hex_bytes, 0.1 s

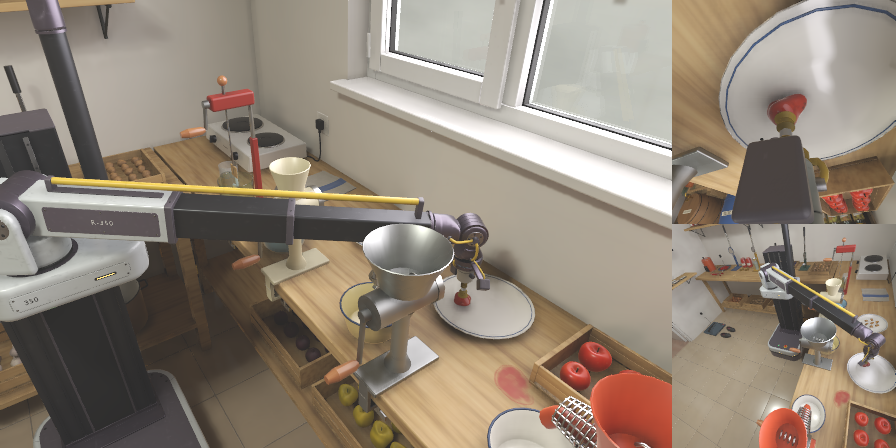R 315 777 910, 4 100 0, 92 -4 40, 0. Camera 1669, 0 53 85, 100 1 0

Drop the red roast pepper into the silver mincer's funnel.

7FF8027D0800800800FFF
